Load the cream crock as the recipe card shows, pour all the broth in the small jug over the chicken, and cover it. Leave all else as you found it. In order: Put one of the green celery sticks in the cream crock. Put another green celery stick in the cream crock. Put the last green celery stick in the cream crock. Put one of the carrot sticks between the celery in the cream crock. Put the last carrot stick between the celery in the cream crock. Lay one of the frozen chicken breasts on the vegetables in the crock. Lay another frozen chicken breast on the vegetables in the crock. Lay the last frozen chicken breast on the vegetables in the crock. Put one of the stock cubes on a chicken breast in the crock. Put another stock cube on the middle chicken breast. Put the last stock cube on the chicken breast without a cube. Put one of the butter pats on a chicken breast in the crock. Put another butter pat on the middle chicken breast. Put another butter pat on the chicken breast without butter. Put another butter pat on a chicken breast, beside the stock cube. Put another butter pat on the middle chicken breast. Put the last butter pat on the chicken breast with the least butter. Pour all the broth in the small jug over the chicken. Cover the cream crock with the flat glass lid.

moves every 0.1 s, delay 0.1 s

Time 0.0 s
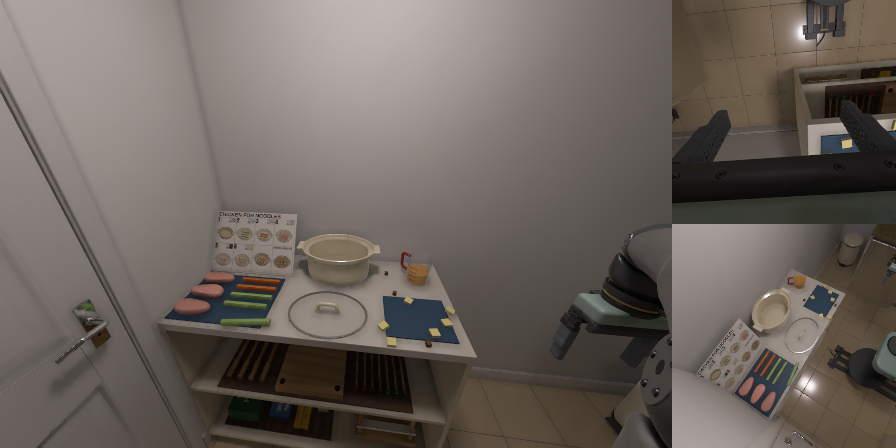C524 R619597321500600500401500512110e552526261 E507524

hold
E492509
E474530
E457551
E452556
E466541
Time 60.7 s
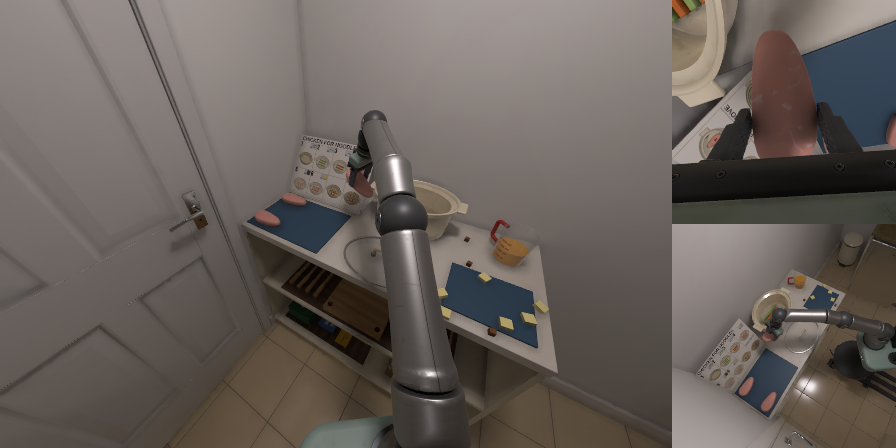C538 R524597445489595529429513431064e532564340 E495538

R535499508509459484500
R535502508508459483500
R535505508507460483500
R535507508507460483500
R535508508507460482500
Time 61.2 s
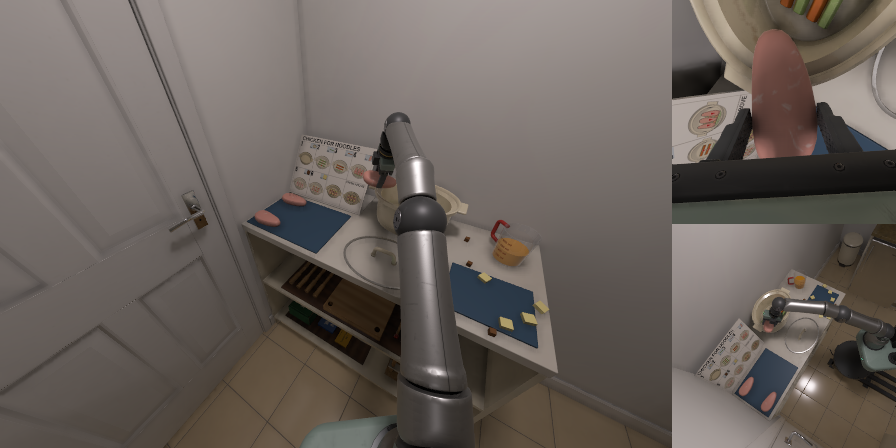C538 R543598450492593536505537407064e542565341 E495538

R534508508506461481500
R534507508506462481500
R532506508505464482500
R524505506504473486500
R514503504503483491500
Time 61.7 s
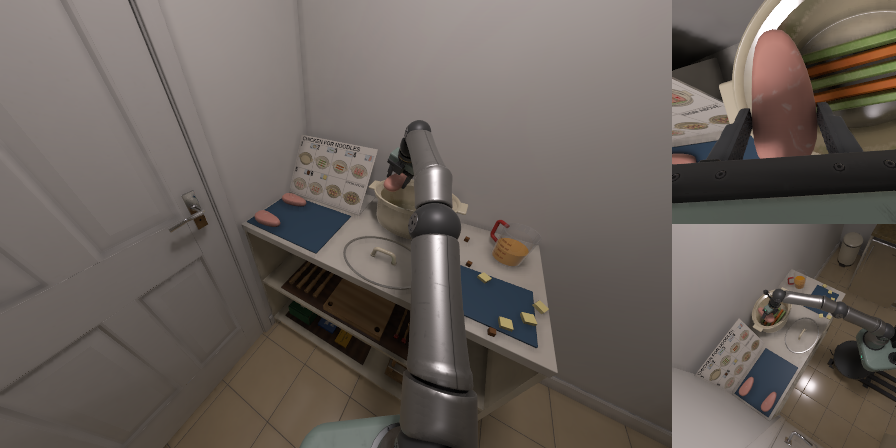C538 R560602454496591541571532437064e551570342 E495538

R507499500501491496500
R502500500500497499500
hold
hold
hold
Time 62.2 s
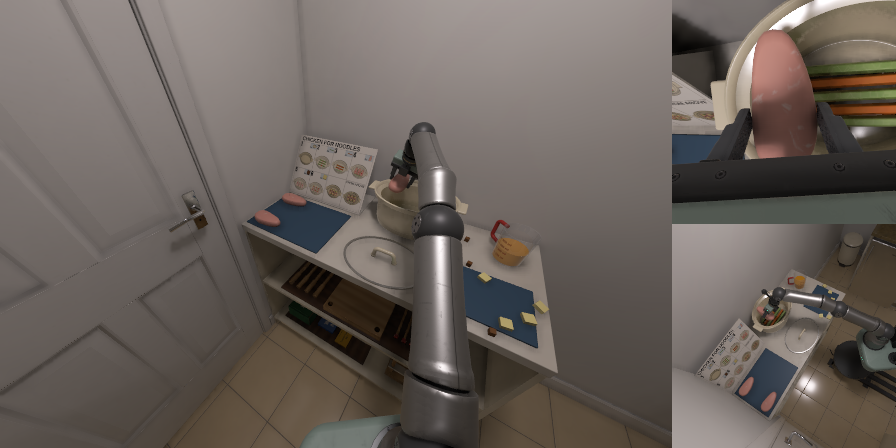C538 R564603454496590543583527451064e553571342 E495538

hold
R500508500499500500500
R500519500498500500500
R501533500496499501500
R501542500494499501500
R500550501493500501500
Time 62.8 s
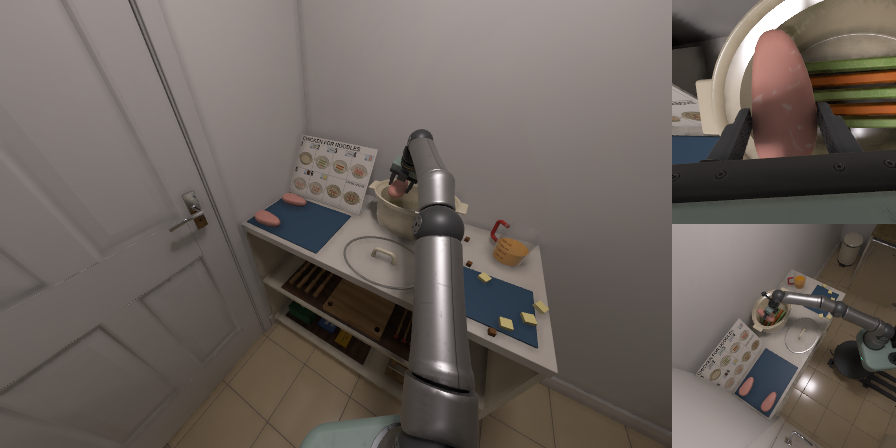C538 R565611454496592540583525451064e554573343 E495538

R499549500493499501500
R500539499495499501500
R500530500497500501500
R500519500498500500500
R500514500499500500510
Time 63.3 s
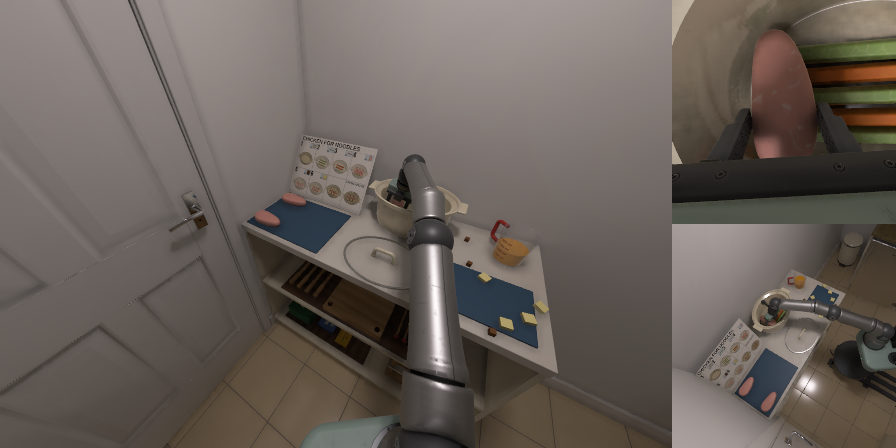C538 R565635454493595529583522449064e555585348 E495538

R500507500500500500504
hold
hold
hold
hold
R500492500
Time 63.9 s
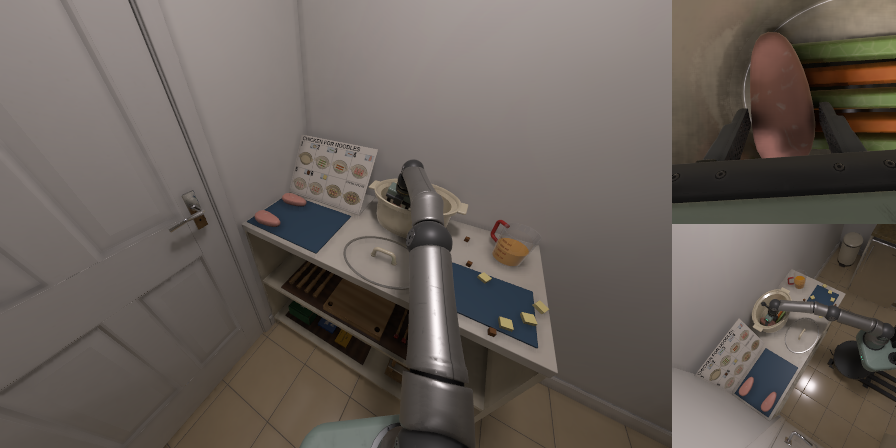C538 R565639455493596528583521449068e555587349 E495538

R500481500501500500500
R499465500503500499500
R499451500506501499500
R498443499507503500500
R494442499507507503500
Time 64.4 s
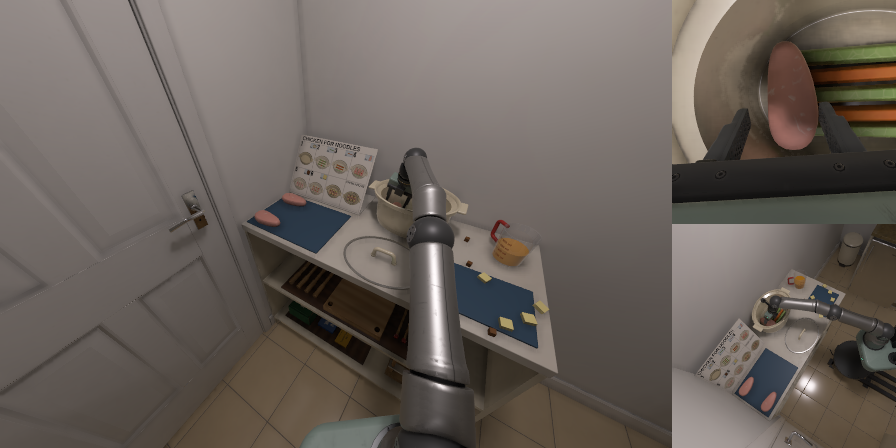C538 R564624455495594533583523449068e554580346 E495538

R480451499505518510500
R467463497501529517500
R461476497498534521500
R460484498496536522514
R459488497495537523500
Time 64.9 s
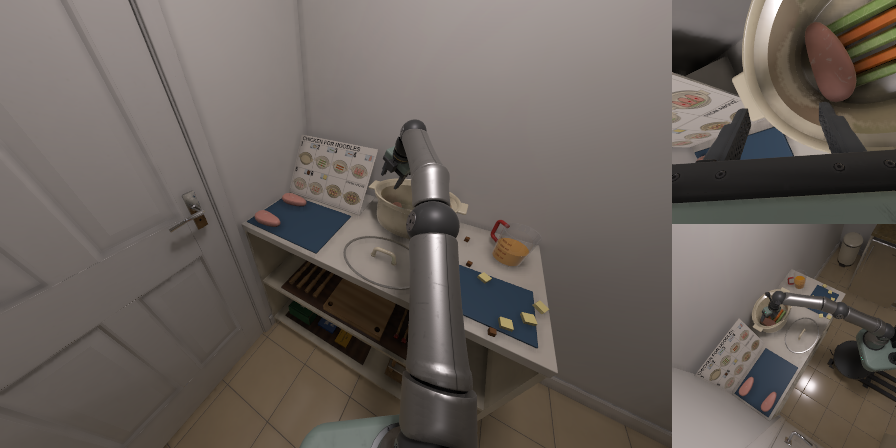C538 R552600453490590542549541423068e549568341 E495538

R458492497493537524500
R459495497492536524500
R459500498492536523500
R459504497491536523500
R459507496490536523500e482491494
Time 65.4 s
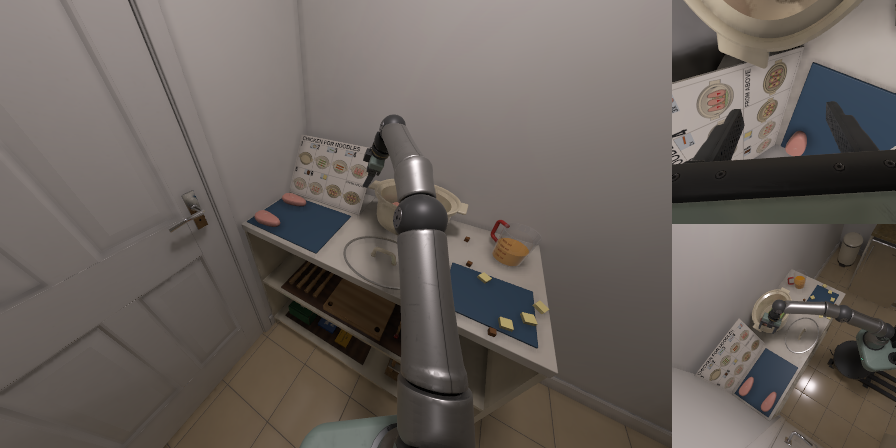C538 R528596452479588542469534411082e540562339 E495538

R459512497489535523500e482492495
R458513497488535524500
R460515497487535523500
R459515497486534523500
R459515497486534523500
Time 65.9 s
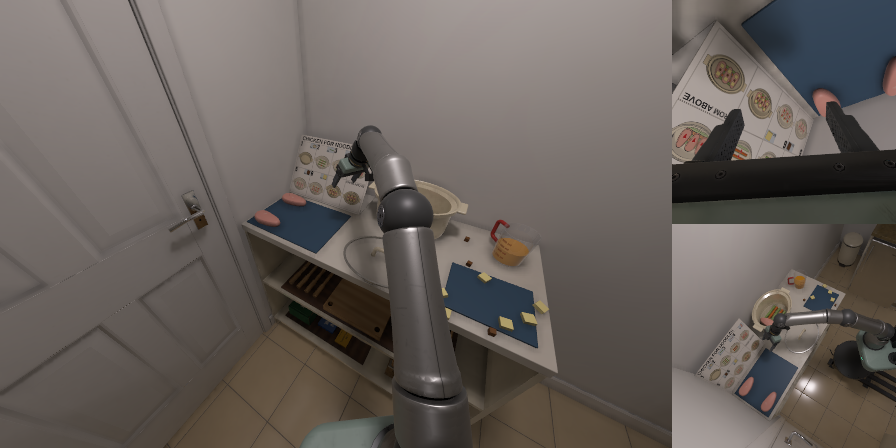C538 R505603450468585541413490452082e531558336 E495538

R460516497485534523500
R458515496484533523500
R459515497482533523500
R459515497482532523500
R459514497482532523500
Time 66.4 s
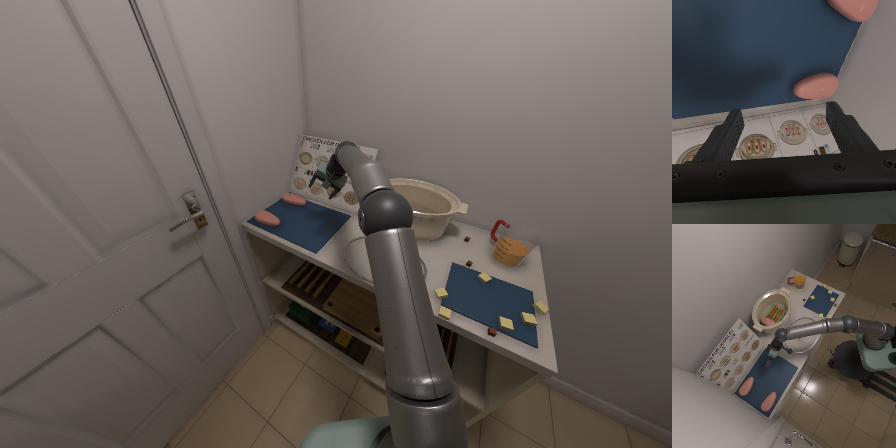C538 R482611449457581540418446521082e522559336 E495538

R459514497480532523500
R459515497479531522500
R459515497479531522500
R459514497478530523500
R460515497477529522500
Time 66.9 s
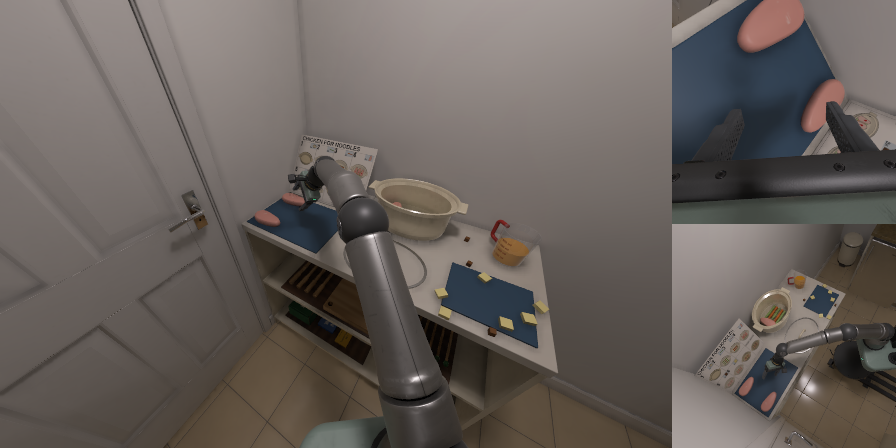C538 R459619447447575539477443579082e512564337 E495538

R460515497477529522500
R459514497477528522500
R463513498477526520500
R473510498482519515500
R483505498489512510500
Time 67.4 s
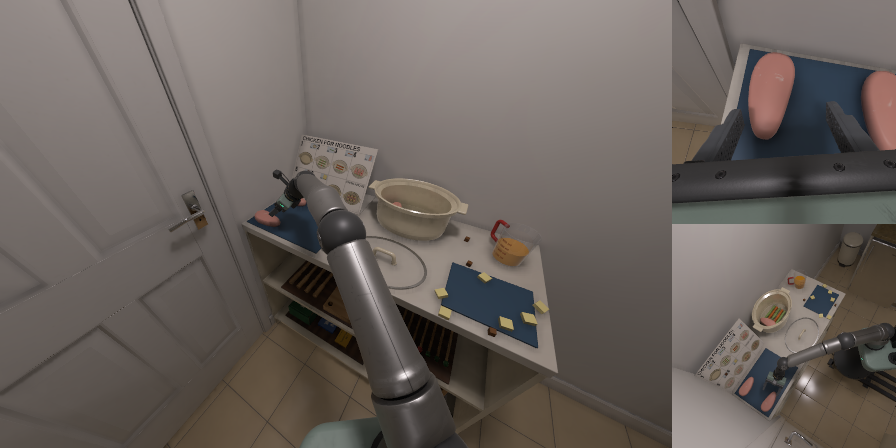C538 R437627446438569538541487590082e502573339 E495538

R493502500495506505500
R497501500
hold
hold
R497505502
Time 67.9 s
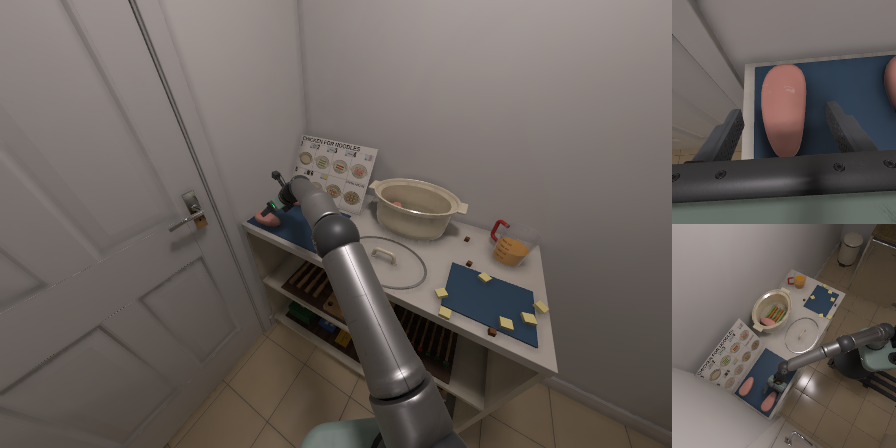C538 R432629445436567538552500586082e500575339 E495538

R493511504500501500500
R490517505500502500500
R488520506500502500500
R488522507500502500500
R487522507500502500500
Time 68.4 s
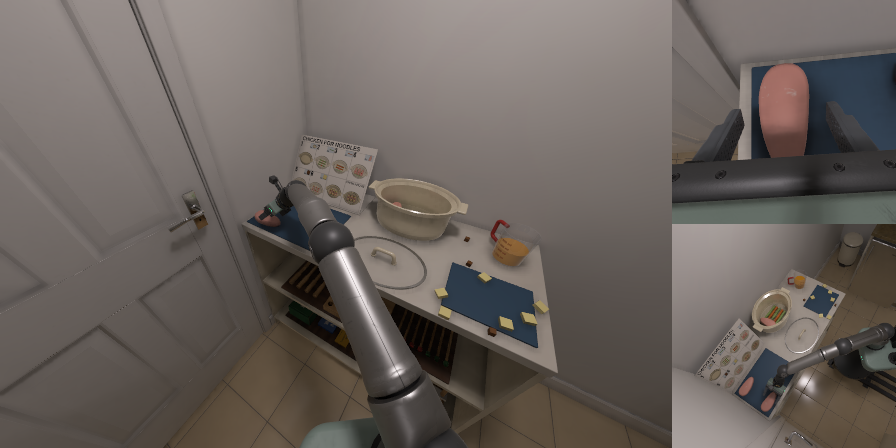C538 R428636448437567540554500584082e497582341 E495538

R489517505501502500500
R492513504
R497506503500501500500
hold
hold
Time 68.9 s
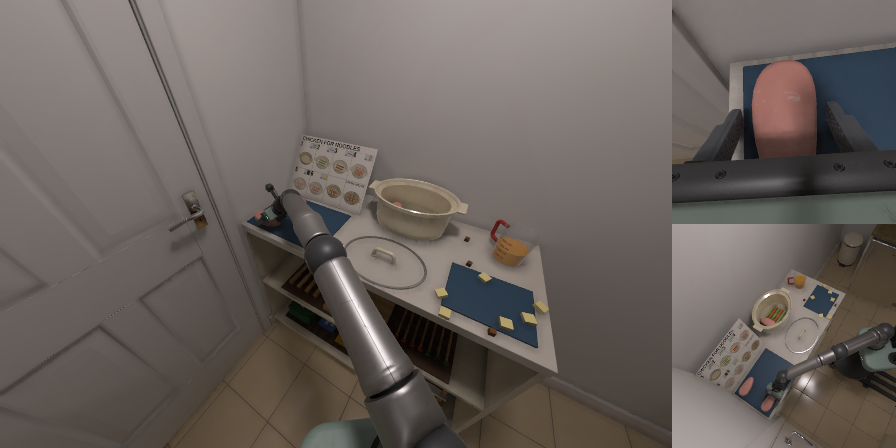C538 R423644450438567542556500583082e494593343 E495538

R500500499500500500460
R500500500500500500460
R500500500500500500460
R500500500500500500490
R500500500500500500490
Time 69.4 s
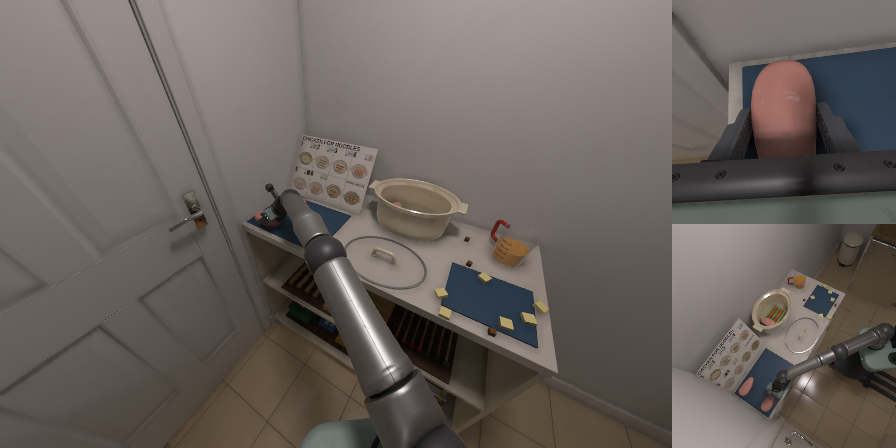C538 R423644450438567542556500583062e494593343 E495538

R500500500500500500490
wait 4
R504499498500499500500
R508499495500498500500
R513498491500497500500
R516498488500496500500
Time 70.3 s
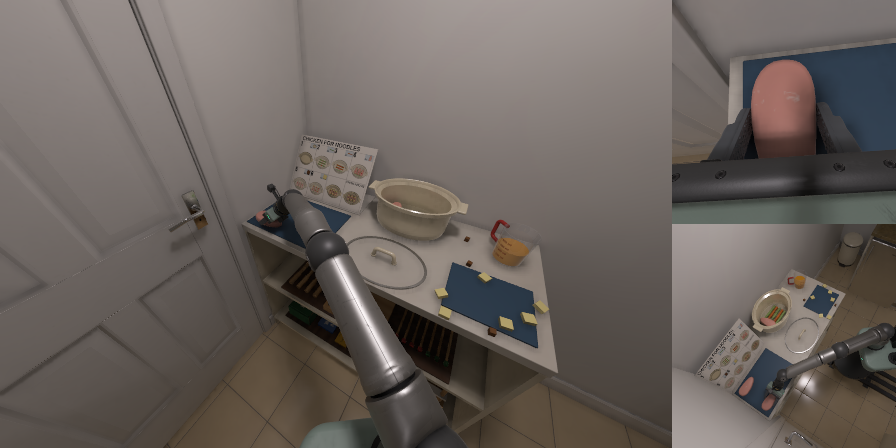C538 R426644449438567540554500584062e495590342 E495538

R521498485500495500500
R524499483500494500500
R526499481500493500500
R528499479500493500500e519474494
R527499480500494500500e519477494
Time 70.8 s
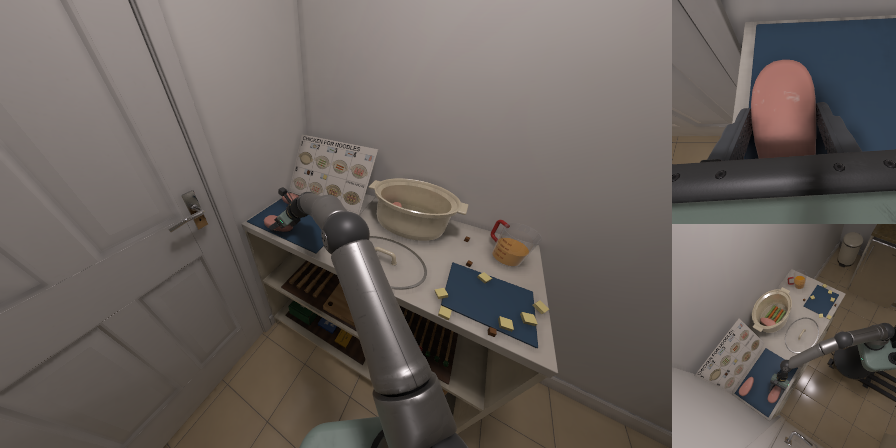C538 R438644439434567534545500589062e505574340 E495538

R524500483500494500500
R517501488499495500500
R510501493499497500520
R504500497
hold
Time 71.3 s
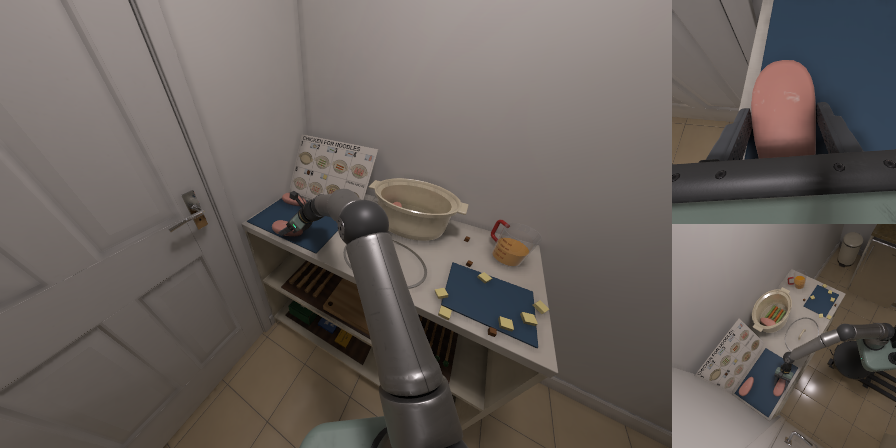C538 R448644432431567528537500593079e513566338 E495538

hold
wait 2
R500499500498500494500
R499498500495500487500
R497496500492500480500
R500496501489500474500
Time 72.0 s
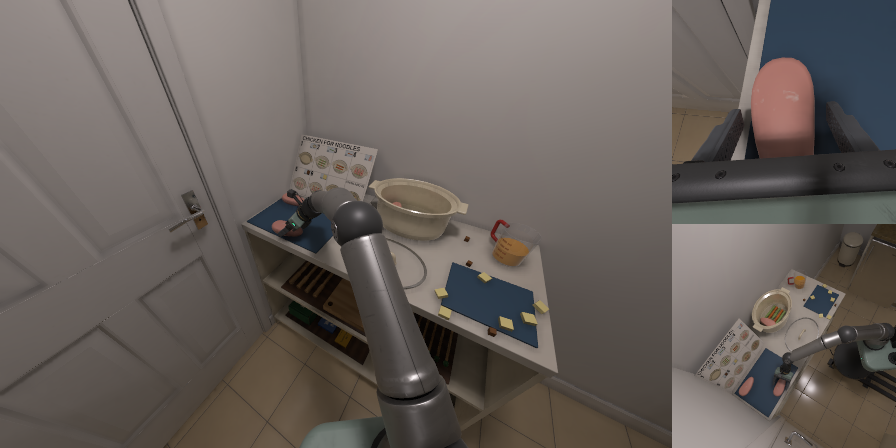C538 R448643432438574525537500593082e509566337 E495538

R499497501490500474500
R499500500492500479500
R500504500495500486500
R500507500497500491500
R500505499
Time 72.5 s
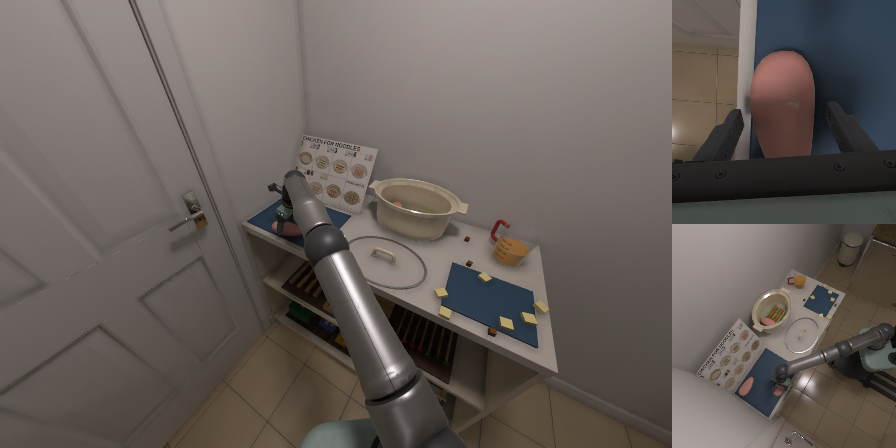C538 R448643432472595511537500593082e495585341 E495538

R500502500500500499476
R500499500500500500500
hold
hold
hold
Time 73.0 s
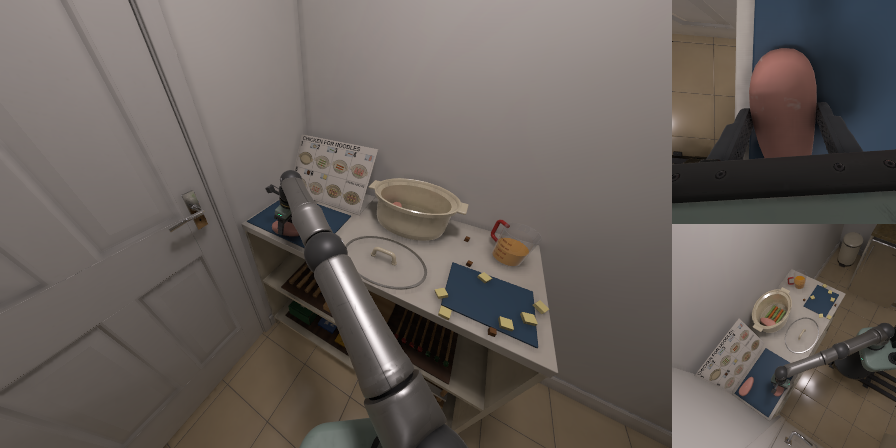C538 R448644432476597510537500593063e494589342 E495538

R500501500500500500493
R500501500500500500504
hold
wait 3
R501493500
R503483500501497500500
